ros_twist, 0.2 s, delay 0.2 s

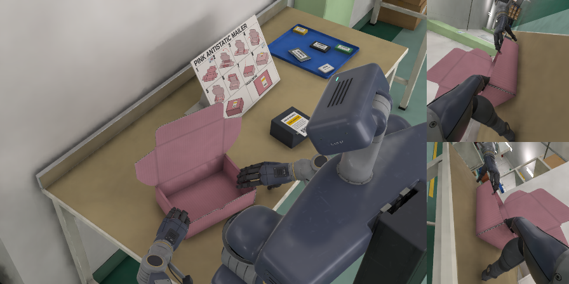R 426 -161 39, 58 15 -80, 35 84 42, 96, tips 16 -13 123, 22 112 121, 4 106 125, -14 105 122, -28 105 102. L 450 155 37, 58 -25 -77, -18 89 -42, 96, tips 16 17 121, 20 -105 124, 4 -106 126, -14 -105 122, -28 -104 102. Base. Camera -273 619 1241, 55 -47 -69, -64 -76 1

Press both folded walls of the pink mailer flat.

right_twist: {linear: {x: 0.002, y: -0.018, z: 0.002}, angular: {x: -0.05, y: 0.03, z: 0.15}}
right_gripper: {position: 0.093}
right_thumb: {thumb_x: 0.000, thumb_y: 0.000, thumb_z: 0.000}
right_index: {index_x: -0.003, index_y: -0.016, index_z: 0.006}
right_middle: {middle_x: 0.000, middle_y: 0.000, middle_z: 0.000}
right_ring: {ring_x: 0.005, ring_y: 0.005, ring_z: 0.000}
right_little: {little_x: 0.000, little_y: 0.000, little_z: 0.000}
left_twist: {linear: {x: 0.002, y: 0.009, z: 0.000}, angular: {x: 0.06, y: 0.00, z: -0.14}}
left_gripper: {position: 0.093}
left_thumb: {thumb_x: -0.010, thumb_y: -0.011, thumb_z: 0.006}
left_index: {index_x: -0.003, index_y: 0.009, index_z: 0.000}
left_middle: {middle_x: 0.000, middle_y: 0.000, middle_z: 0.000}
left_ring: {ring_x: 0.005, ring_y: -0.004, ring_z: -0.001}
left_little: {little_x: 0.000, little_y: 0.000, little_z: 0.000}
cmd_vel: {linear: {x: 0.000, y: 0.000}, angular: {z: 0.00}}
